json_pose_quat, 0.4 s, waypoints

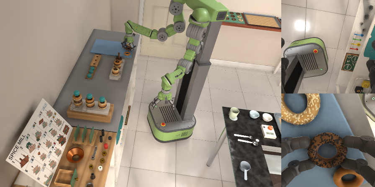R 427 -357 18, 0 0 -100, -64 77 0, 41, tips 18 -31 131, 18 27 130, -18 26 130, -18 -28 130. L 351 457 63, 0 0 -100, 97 -23 0, 126, tips 18 74 147, 18 -74 147, -18 -74 147, -18 74 147. Base. Camera 878 1526 1311, -22 -68 -70, -97 25 7
{"right": {"position": [0.427, -0.357, 0.018], "rotation": [0.000, -0.342, 0.940, -0.001], "gripper": 0.041, "thumb": [0.018, -0.031, 0.131], "index": [0.018, 0.027, 0.130], "middle": [-0.018, 0.026, 0.130], "ring": [-0.018, -0.028, 0.130]}, "left": {"position": [0.351, 0.457, 0.063], "rotation": [0.000, -0.784, -0.621, 0.001], "gripper": 0.126, "thumb": [0.018, 0.074, 0.147], "index": [0.018, -0.074, 0.147], "middle": [-0.018, -0.074, 0.147], "ring": [-0.018, 0.074, 0.147]}, "base": [0.000, 0.000, 0.000]}

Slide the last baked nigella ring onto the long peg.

{"right": {"position": [0.456, -0.315, 0.070], "rotation": [0.001, -0.341, 0.940, 0.001], "gripper": 0.026, "thumb": [0.018, -0.027, 0.130], "index": [0.018, 0.018, 0.127], "middle": [-0.018, 0.018, 0.127], "ring": [-0.018, -0.019, 0.127]}, "left": {"position": [0.350, 0.458, 0.062], "rotation": [-0.001, -0.783, -0.622, -0.002]}}
